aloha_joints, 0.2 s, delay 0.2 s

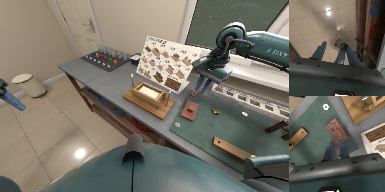R joints 101 63 -90 112 -82 97 -68, 411 -285 189, 0 0 -100, 89 46 0, 17. L joints 138 91 -118 116 -81 108 52, 328 429 218, -1 -1 -100, 42 -91 0, 60. Torso joints 351. Base. Camera 110 -6 480, 69 -6 -72, -8 -100 0
[2.410, 1.584, -2.063, 2.019, -1.416, 1.889, 0.902, 0.54, 1.768, 1.108, -1.575, 1.962, -1.423, 1.698, -1.191, 0.15, 0.351, 0.000, 0.000, 0.000]

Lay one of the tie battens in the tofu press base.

[2.408, 1.586, -2.065, 2.022, -1.418, 1.885, 0.902, 0.54, 1.752, 0.747, -1.561, 1.782, -1.414, 1.668, -1.299, 0.00, 0.353, 0.000, 0.000, 0.000]
